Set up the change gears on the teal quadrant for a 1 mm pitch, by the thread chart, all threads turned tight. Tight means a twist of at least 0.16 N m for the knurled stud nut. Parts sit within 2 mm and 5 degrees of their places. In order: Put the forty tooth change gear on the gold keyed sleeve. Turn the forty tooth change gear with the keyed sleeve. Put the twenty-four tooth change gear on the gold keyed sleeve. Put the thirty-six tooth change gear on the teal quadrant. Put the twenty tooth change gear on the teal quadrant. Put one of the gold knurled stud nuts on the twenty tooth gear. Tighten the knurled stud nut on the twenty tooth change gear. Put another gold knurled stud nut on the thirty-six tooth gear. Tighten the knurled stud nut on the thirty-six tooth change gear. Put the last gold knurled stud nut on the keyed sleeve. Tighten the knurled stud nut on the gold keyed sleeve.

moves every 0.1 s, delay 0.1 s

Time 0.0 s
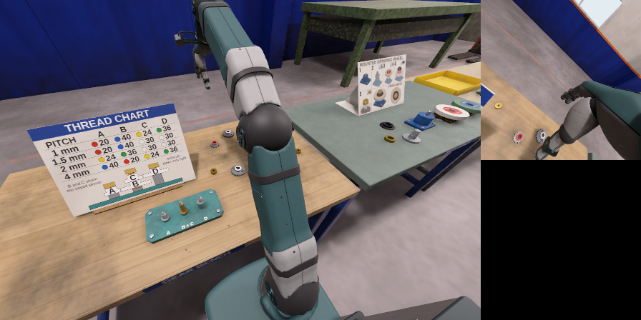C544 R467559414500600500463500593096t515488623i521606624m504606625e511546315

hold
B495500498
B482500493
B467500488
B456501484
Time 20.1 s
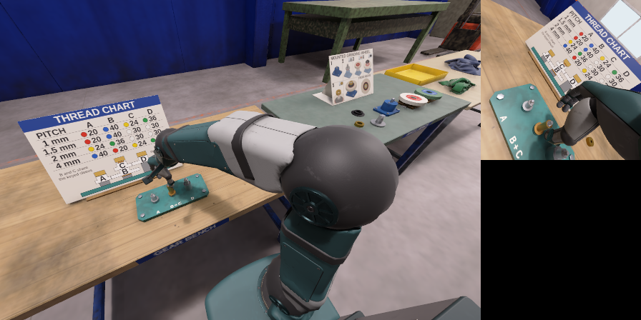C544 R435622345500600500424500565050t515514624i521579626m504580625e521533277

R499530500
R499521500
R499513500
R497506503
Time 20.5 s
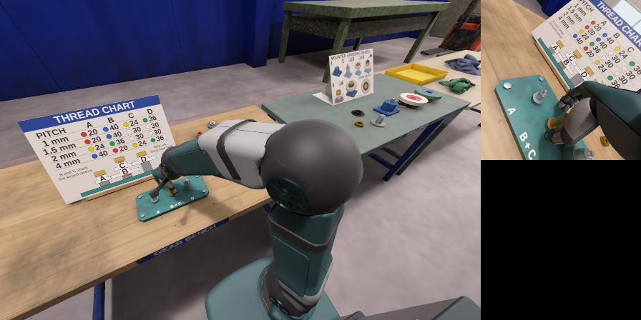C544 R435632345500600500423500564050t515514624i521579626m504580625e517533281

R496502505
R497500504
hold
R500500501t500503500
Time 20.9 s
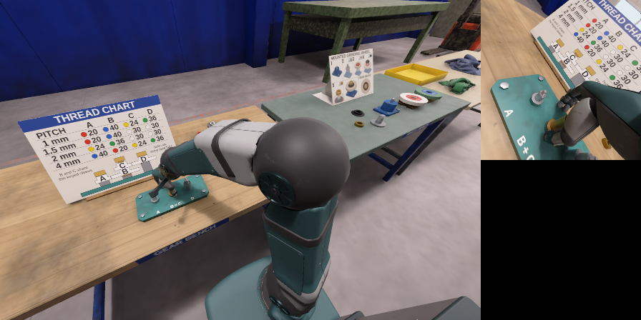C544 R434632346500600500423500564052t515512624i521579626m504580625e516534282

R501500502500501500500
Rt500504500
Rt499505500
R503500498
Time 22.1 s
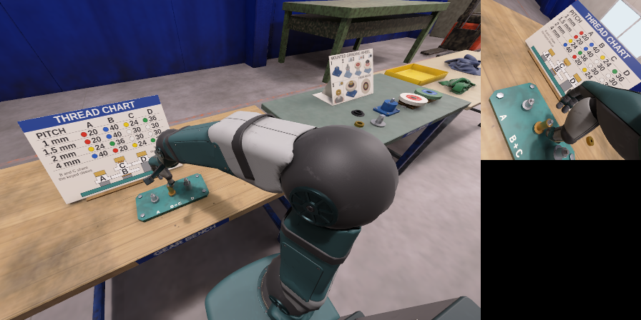C544 R436614346500600500424500566040t515520624i521574625m504576625e524532275

R501472510500502500500t500499500i500500501m500498500
R501481509500502500500
R501488506i500502500
R501494504
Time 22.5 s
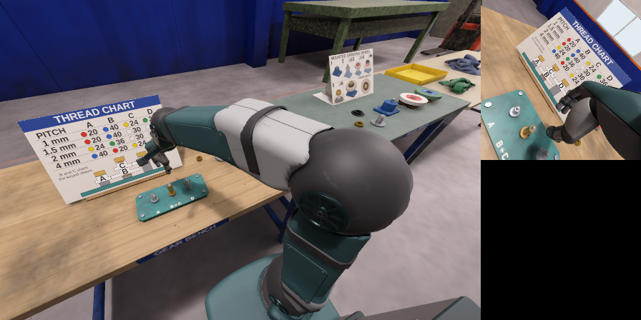C544 R436605350500600500426500567039t515520624i521574626m504574625e524532275

hold
hold
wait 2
R507501506500502500500
R515502512500505500500
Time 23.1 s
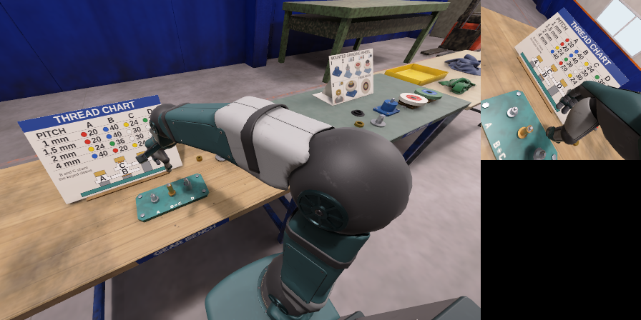C544 R437604351500600500426500568040t515519624i521574625m504574625e524532275

R524502520500508500500
R533503526500510500500
R539504531500511500500
R542504534500512500500
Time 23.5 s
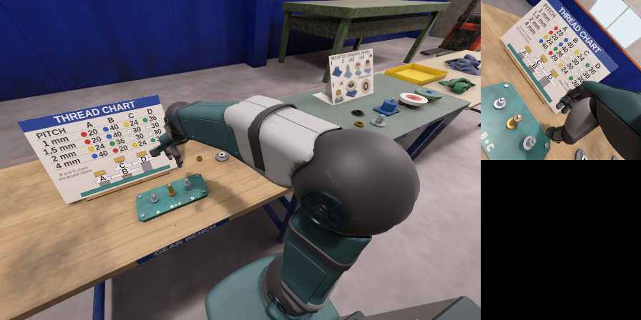C544 R448606360500600500436500577040t515519624i521574625m504574625e526532274

R543504535500513500500
R544504536500513499500
R545504535500512499500
R545504535501512499500
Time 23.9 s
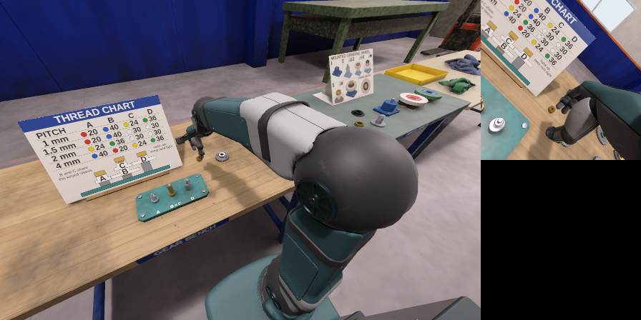C544 R466607374500600499452500588040t515519624i521574625m504574625e525532277

R545504536501512500500
R545504536501512500500
R546504536500512499500
R546504535500511499500
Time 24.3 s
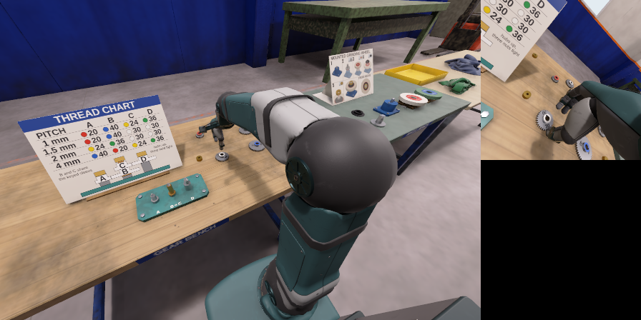C544 R484609389499600500468500595040t515519624i521574625m504574625e525533283

R546504535501511499500
R545504535501511500500
R545505535501510500500
R544508534501509499500
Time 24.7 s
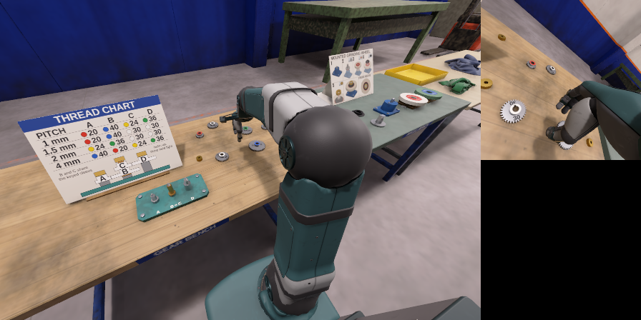C544 R500611402499600499483500598040t515519624i521574625m504574625e525534290

R541517531501508499500
R536527527500507500500
R526534519500505500500
R515536510
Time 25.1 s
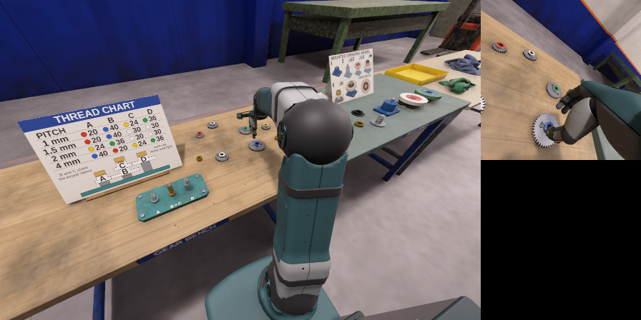C544 R518620416500600499496501600040t515519624i521574625m504574625e527539305

R507528504501501500500
R503518501
R502509500
hold
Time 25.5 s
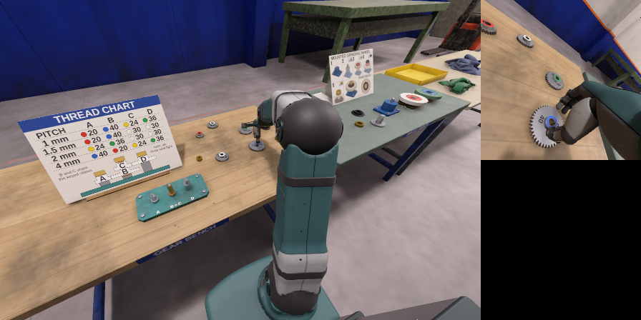C544 R520631417500600500498500600040t515519624i521574625m504574625e527541309

hold
hold
R500500500
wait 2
R501505500t500503500i500499500
R501510500t501511498i500494499m500497499
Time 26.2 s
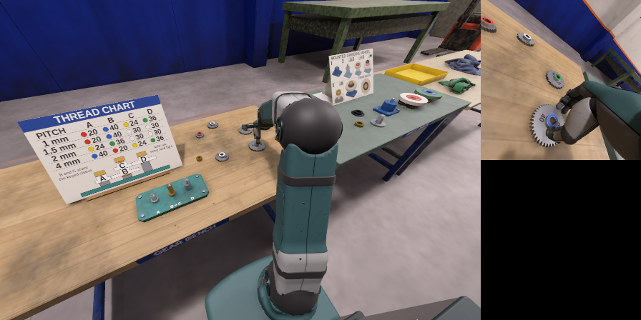C544 R521632418500600500498500600039t515520624i521574625m504574625e527541309

R501510500500500500500t500503500i500498500m500499500
R501508500t501509498i500494499m500496499
R501505499t499496501i500497501m500497501
R500503500m500497501
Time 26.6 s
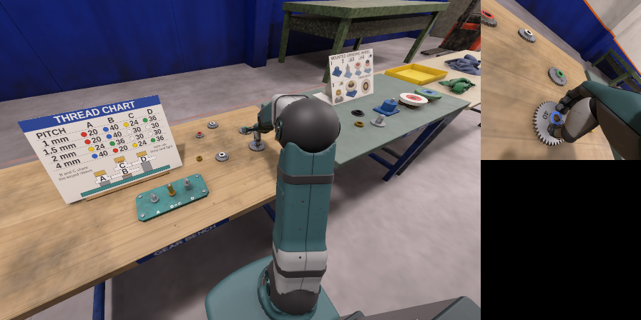C544 R521635417500600500498500600028t516526623i521568625m504571624e527542310

R500503500i500498501m500497501
Rt500505500i500498500m500499500
Rt501516497i500491498m500496499
Rt502525493i499485495m500493497
Rt502525492i499485495m500492497
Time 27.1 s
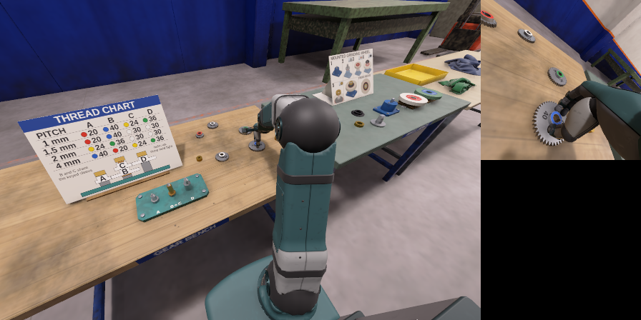C544 R521635418500600500498500600023t515527624i521565625m504567625e527542310

Ri499484494m500494498
Rt503524492
hold
hold
R501494501
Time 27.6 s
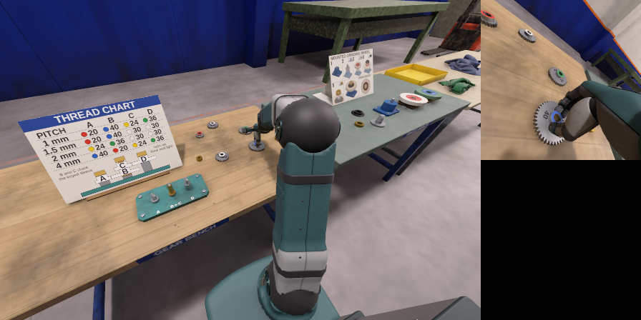C544 R521635417500600500498500600020t515528624i521564625m504563623e527542310

R501483500
R499466499
R496453496501499500500
R488453489500497500500
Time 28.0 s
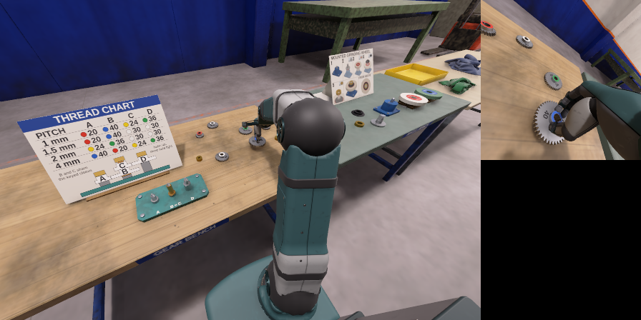C544 R520625417500600500497500600020t515529624i521565625m504563624e527540307

R478458481500495500500
R468471473500493500500
R462484467500492500500
R459493465500491500500
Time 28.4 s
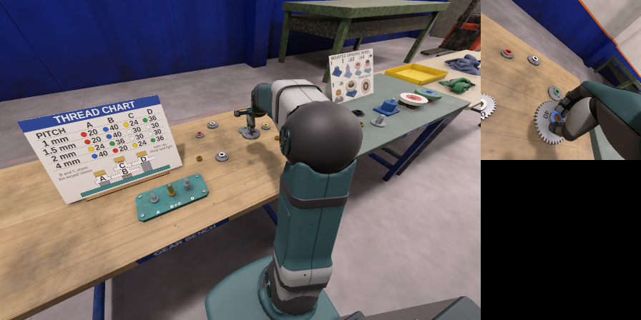C544 R508610406500600501487499599020t515529624i521565625m504563624e526535292

R458497464499490500500
R457498464499490500500
R456498464500489501500
R455498463500488500500
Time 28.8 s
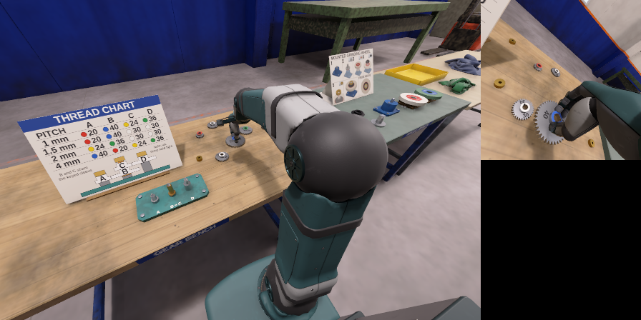C544 R490609390500600501472499596020t515529624i521565625m504563624e526533281

R456498463499488500500
R456498463499488501500
R455498462499488501500
R455498462499487501500
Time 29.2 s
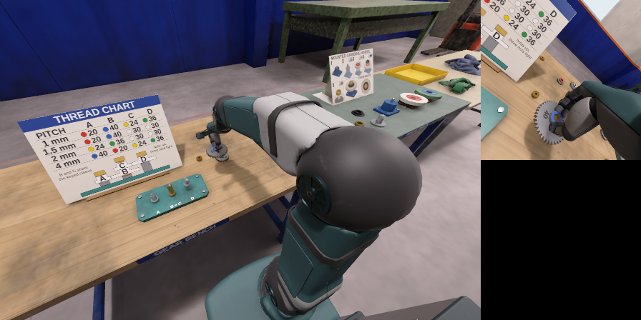C544 R472608375500600500455500589020t515529624i521565625m504563624e527532274

R455499462500487500500
R455498462500486500500
R455498462500486500500
R455498462499487501500
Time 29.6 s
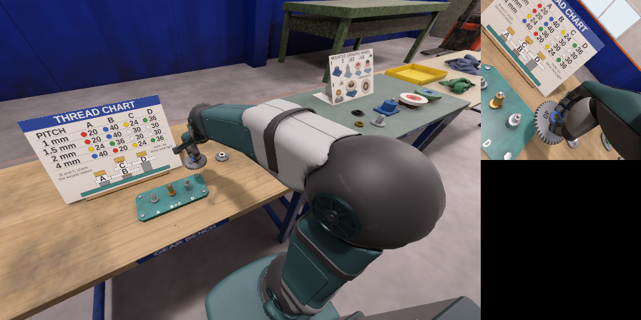C544 R455608359501600501437500578020t515529624i521565625m504563624e528532272

R457499463499487501500
R462502467500489501500
R470505474500491501500
R481509484499495500500
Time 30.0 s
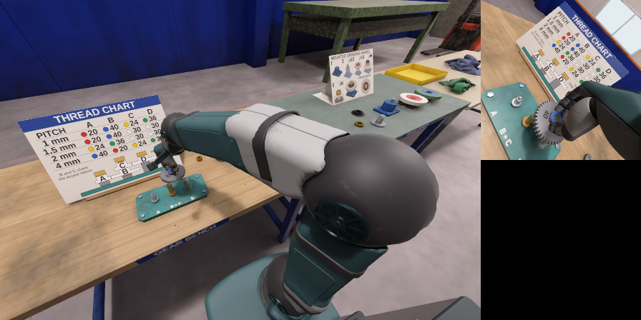C544 R440609347500600501425500566020t515529624i521565625m504563624e527532273

R491512491499498500500
R496508496
hold
hold
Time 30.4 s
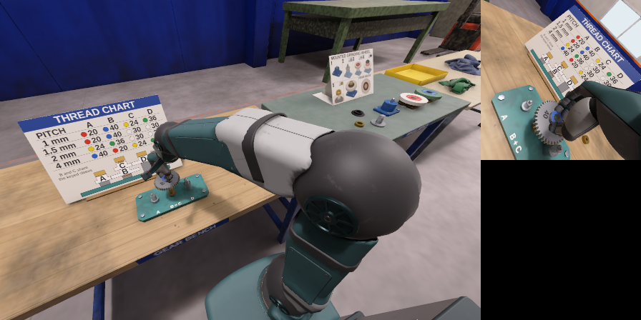C544 R437613345500600500424500565020t515529624i521565625m504563624e525532274

hold
hold
R500504498
R499510497
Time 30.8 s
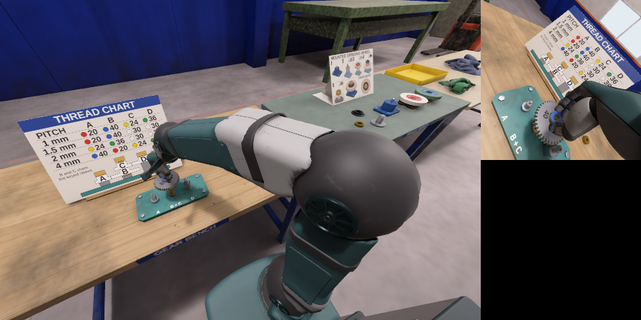C544 R437614344500600500424500565020t515529624i521565625m504563624e525532274

R499511498500499500500
R500510499
R501508500
R501507500
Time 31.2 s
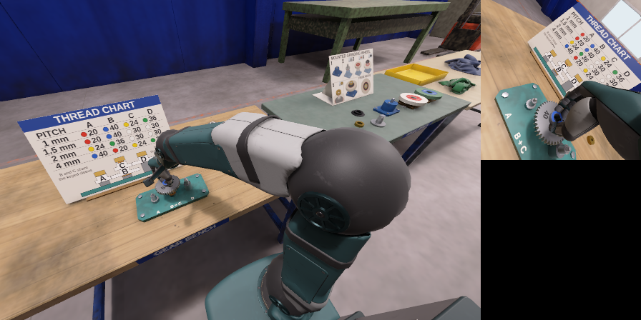C544 R437618344500600500424500564020t515529624i521565625m504563624e524532275

hold
hold
hold
hold
